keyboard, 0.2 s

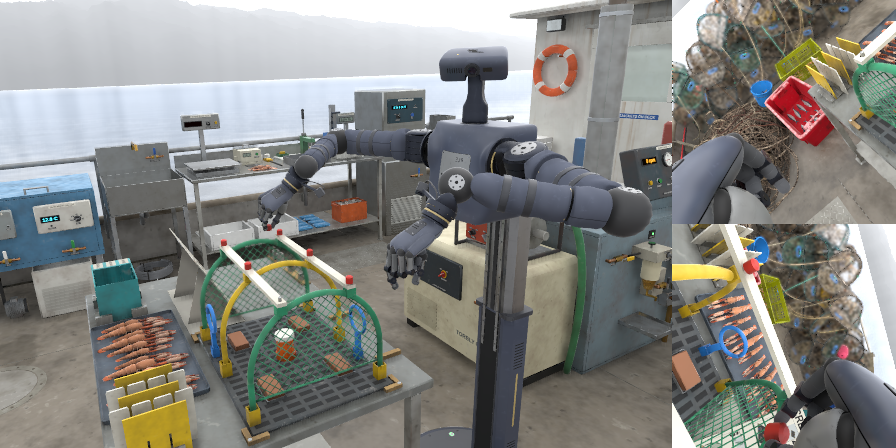R -228 454 1487, -32 90 30, -70 -1 -71, 5, tips 15 32 125, 16 60 126, 7 44 67, -10 41 60, -21 40 54. L 131 417 943, -1 100 1, 93 0 37, 18, tips 15 -23 124, 15 -71 126, 7 -43 74, -10 -41 66, -22 -39 60. Base. Camera 829, -1 29 96, 100 3 0

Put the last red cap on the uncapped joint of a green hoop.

R> d13 r2 s46 q7 x5
